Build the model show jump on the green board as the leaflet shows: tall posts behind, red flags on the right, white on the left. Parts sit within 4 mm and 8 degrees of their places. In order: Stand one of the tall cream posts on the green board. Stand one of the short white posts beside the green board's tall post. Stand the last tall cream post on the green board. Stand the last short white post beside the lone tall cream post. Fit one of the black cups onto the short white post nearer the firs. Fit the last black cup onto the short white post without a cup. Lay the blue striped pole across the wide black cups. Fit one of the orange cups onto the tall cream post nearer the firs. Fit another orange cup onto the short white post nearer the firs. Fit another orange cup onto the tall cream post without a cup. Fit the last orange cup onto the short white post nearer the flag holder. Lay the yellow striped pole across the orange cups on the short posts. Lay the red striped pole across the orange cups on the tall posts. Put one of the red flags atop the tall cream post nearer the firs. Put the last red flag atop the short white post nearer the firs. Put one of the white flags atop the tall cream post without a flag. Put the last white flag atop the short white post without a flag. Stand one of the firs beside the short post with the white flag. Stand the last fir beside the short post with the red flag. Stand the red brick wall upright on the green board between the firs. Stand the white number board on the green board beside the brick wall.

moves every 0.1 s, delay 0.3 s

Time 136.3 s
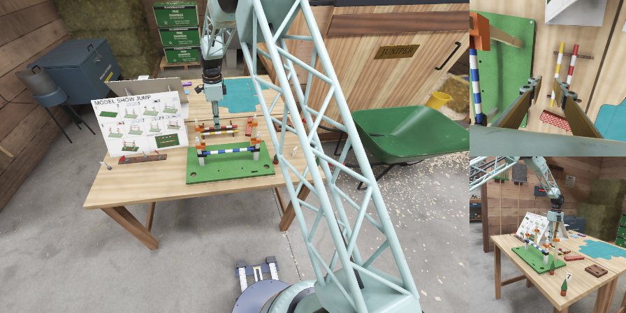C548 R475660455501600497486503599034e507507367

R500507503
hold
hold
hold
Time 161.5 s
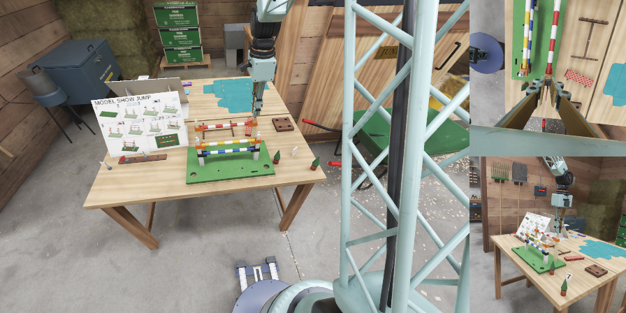C548 R525620430500600500487500599013e540466334

hold
hold
hold
hold
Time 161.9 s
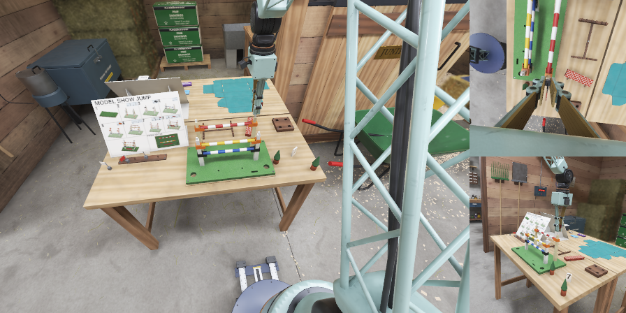C548 R525618429500600500487500599013e540466334

R500501501
R499502501
R499504501
R500504500
R500504500
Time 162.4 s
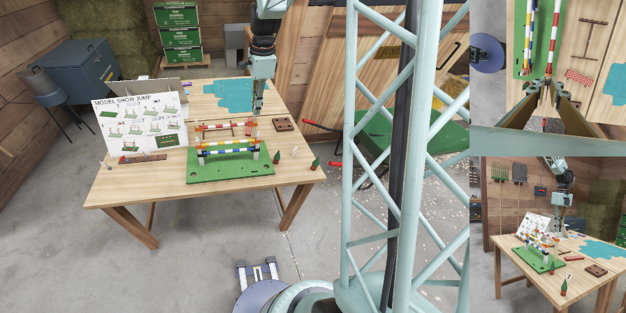C548 R525619430500600500487500599013e540466334

R500503500
R500503501
hold
hold
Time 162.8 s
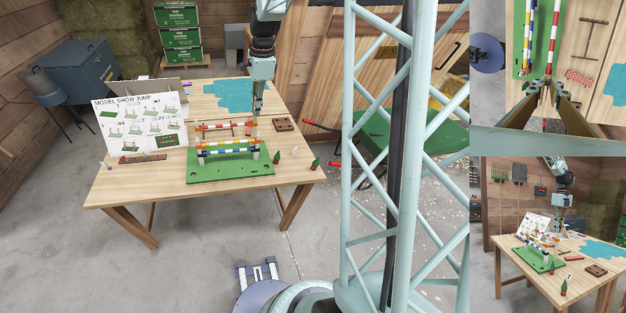C548 R525620430500600500487500599013e539467335

R499500499
hold
R499500498
R501500498
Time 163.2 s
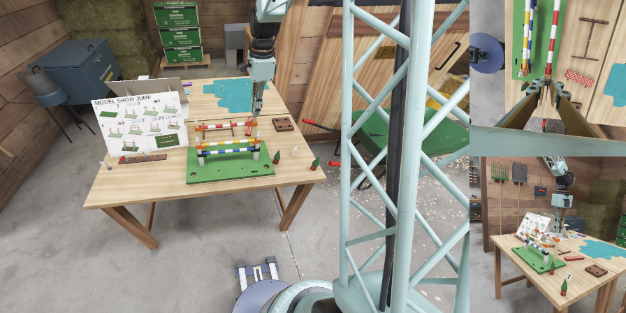C548 R525621430500600500487500599013e539467335

hold
R502500500
R502500501
R501500501
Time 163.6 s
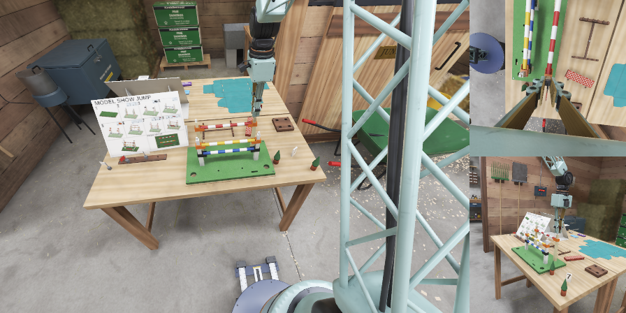C548 R525621429500600500487500599013e539466335

R500500502
R499500502
R498500501
hold
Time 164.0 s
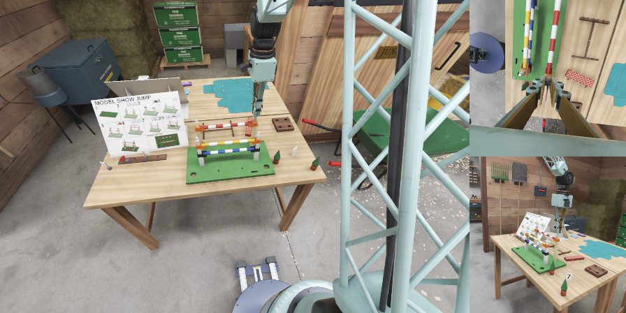C548 R525621430500600500487500599013e540467335

R500501499
R500506499
R500510499
R500508500
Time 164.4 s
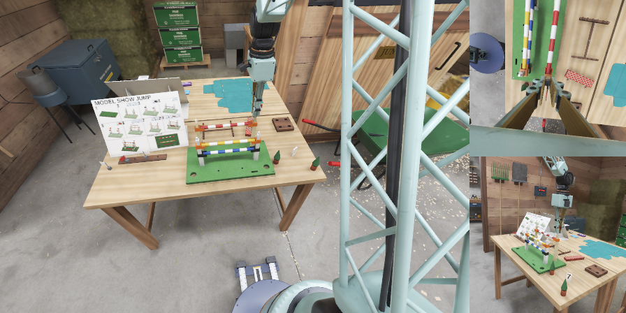C548 R525621430500600500487500599013e539467335

hold
hold
R500500500500500500517
hold
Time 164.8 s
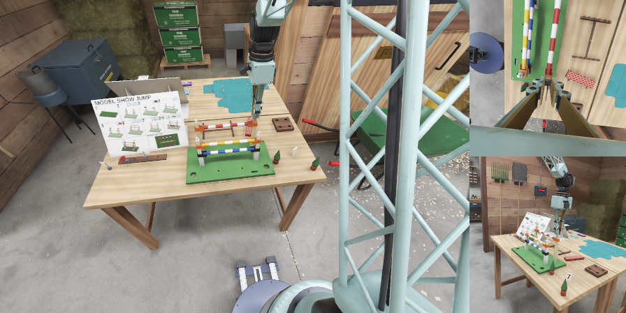C548 R525623430500600500487500599013e539468337

hold
hold
hold
hold
R500499500
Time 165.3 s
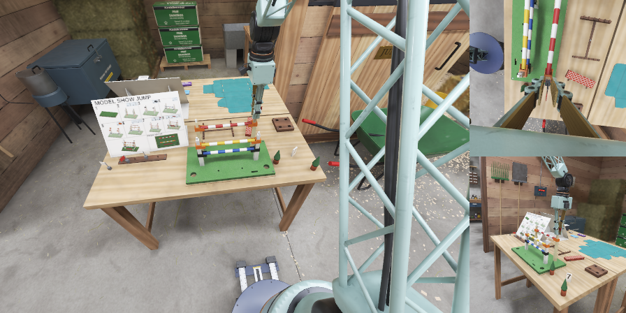C548 R525623430500600500487500599030e539468337

R500493500
R500485500
R499480499
R495480499
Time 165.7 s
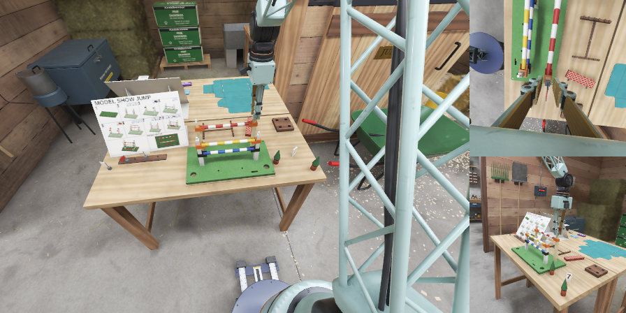C548 R525622430500600500487500599030e539467336

R484486499500499500500
R470493498
R456500499500497500500
R446504501500494500500
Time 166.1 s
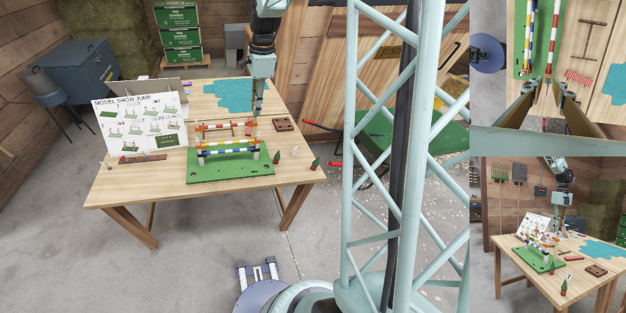C548 R522615430500600501486499599030e538465332

R439507504500492500500
R437509507500490500500
R438509508500489501500
R439511510500489502500
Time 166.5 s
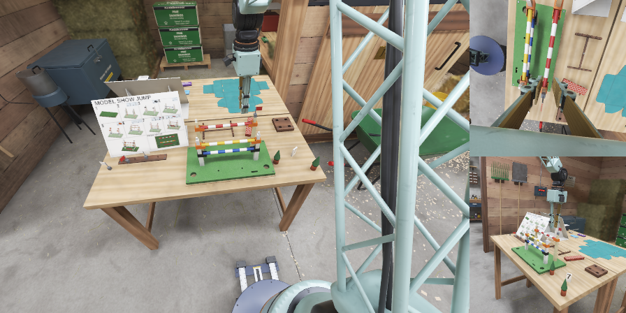C548 R501616430501600500479500598030e527468334

R440511510500489502500
R439512509500488502500
R439513507501487502500
R439514505501486502500
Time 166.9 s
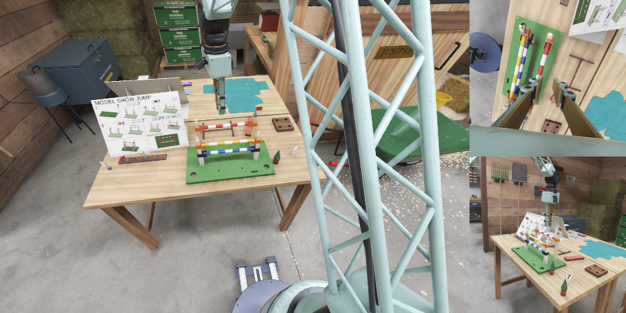C548 R475620434501600499464501593030e513476340

R438514502501486502500
R439515498501486502500
R440515492501486502500
R441515488501486502500
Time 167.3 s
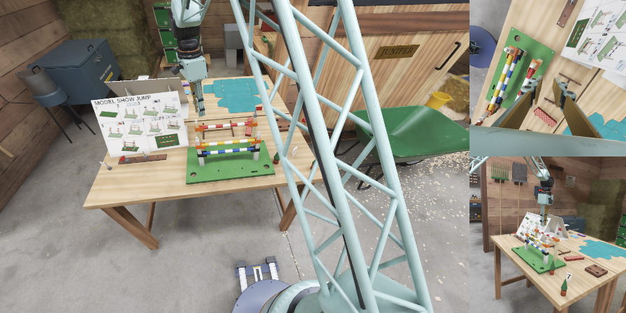C548 R449625435501600499446501584030e498486344

R442516484501486501500
R443516481501486502500
R443517477501486502500
R445517475500487502500
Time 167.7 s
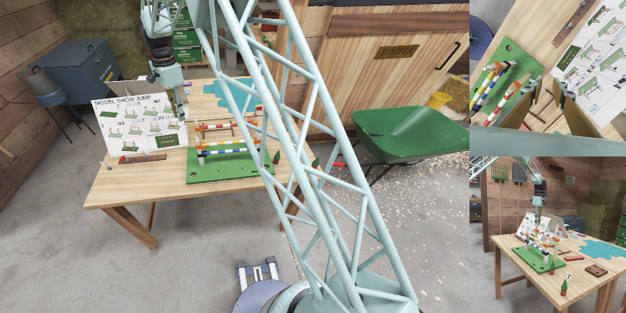C548 R424632431502600500430501572030e483495344

R446518474500488502500
R446518474500488502500
R446520474500489501500
R446521476500489501500
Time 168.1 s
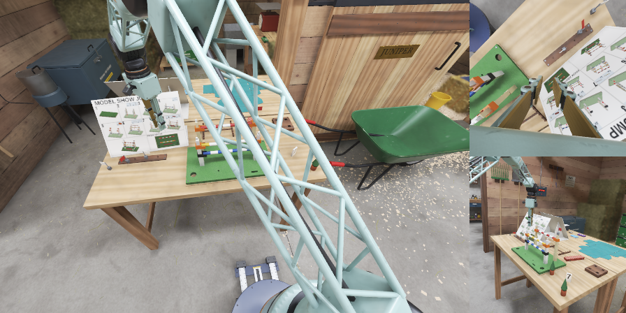C548 R400639421501600500418501557030e468502340

R446524478500490502500
R447525481500491502500
R452527486501493502500
R459528490501495502500
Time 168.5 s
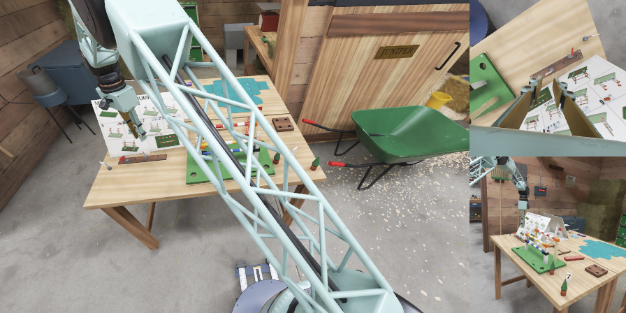C548 R377647410501600500410501543030e454513336

R473524495
R485519499
R495511501500500502500
hold
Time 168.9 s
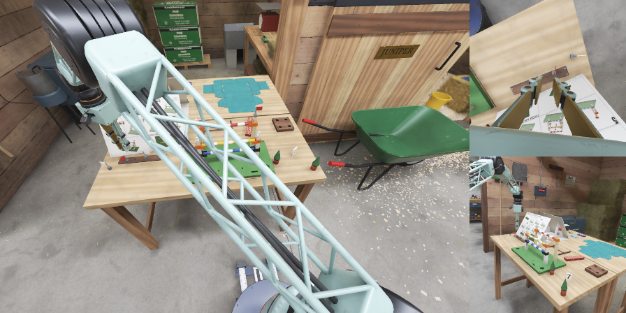C548 R361657405502600500407501536030e442527335

hold
R501499500
R501501500500500500492
R500507499500498500500
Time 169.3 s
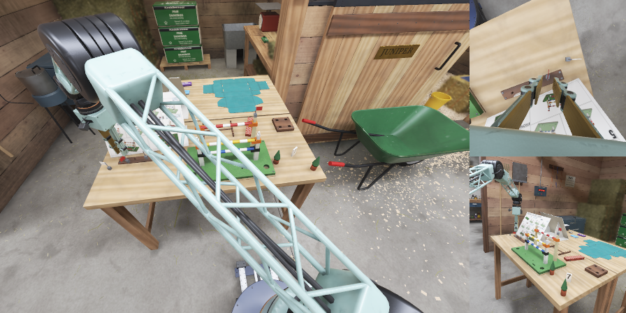C548 R359661405500600500407500536030e441529335

R500514499500497500500
R500523499
R500527500500499501500
R500527500
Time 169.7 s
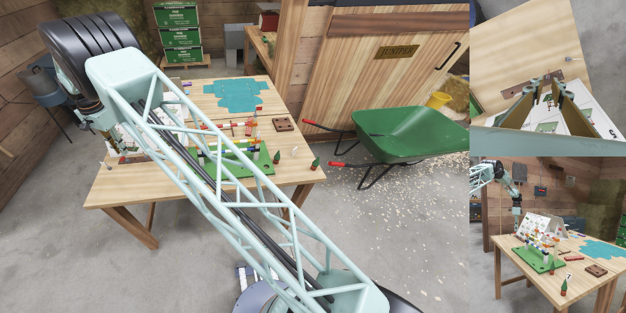C548 R359664405500600500406500533022e441530336

R500522500
R499515500
R500511500500500500485
R500506500
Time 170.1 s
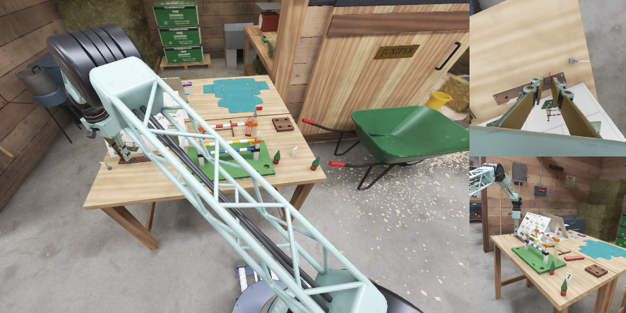C548 R359674405500600500405500533022e439536337

hold
hold
R500499500
R500493500
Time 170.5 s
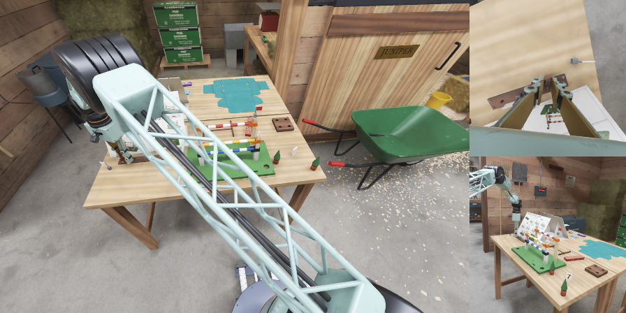C548 R359678405500600500405500533013e439538338

R501485500
R503474500
R507466500500498500500
R517457500500494499500
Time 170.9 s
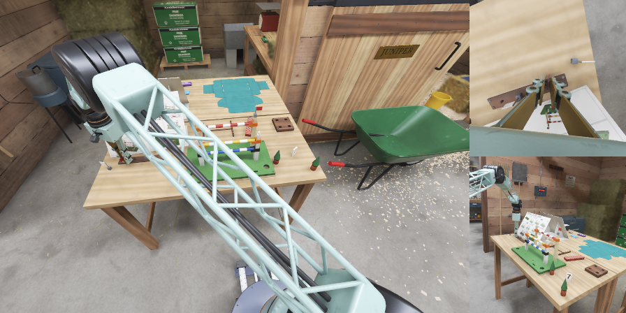C548 R359675405499600500405499533013e439535337

R529453501500490499500
R540455501499487499500
R547458501498485499500
R550464501498483498500
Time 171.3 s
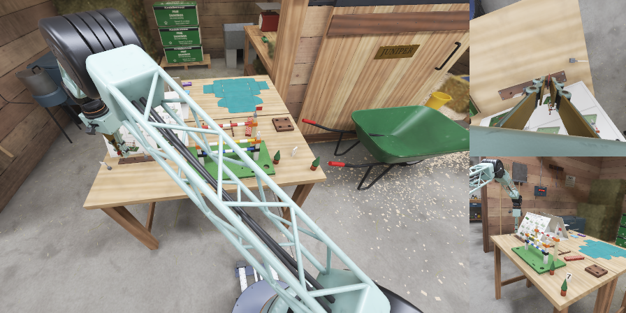C548 R364661405499600501404499527013e446521334

R553469501499481498500
R555473501499480498500
R556475501499480498500
R556477501499479498500
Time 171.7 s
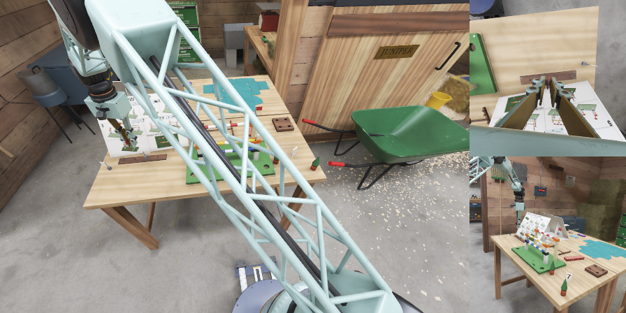C548 R386643405498600501400498500013e461501332

R557479501499478497500
R557481501499477497500
R556483501499477498500
R557485502499477498500
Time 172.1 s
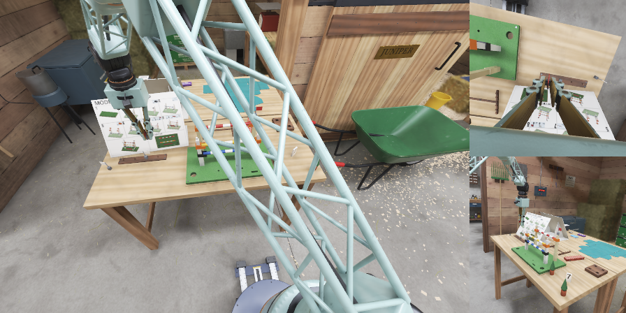C548 R409633406498600501405498470013e477486329

R557486501499476498500
R557487501499476498500
R558487501500477498500
R558489502500477498500
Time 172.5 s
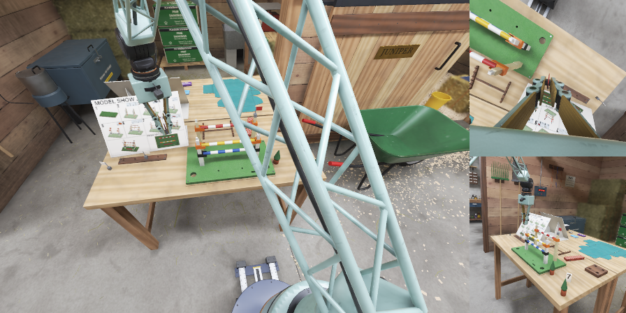C548 R433626406498600501420499440013e492475326

R559490501500477497500
R558491501499477497500
R559492501499477498500
R560493501499478498500
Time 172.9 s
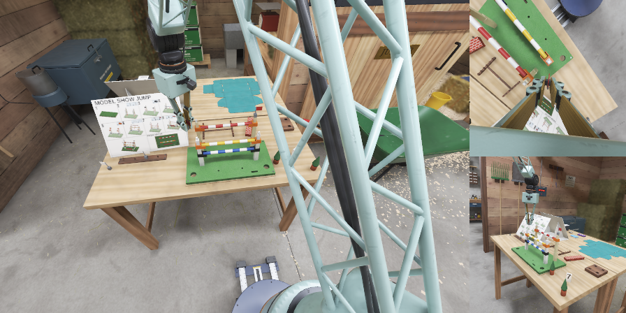C548 R454621406498600501442499419013e506466323

R560494502500479498500
R561495501500480498500
R562496501500481498500
R563498501500482498500
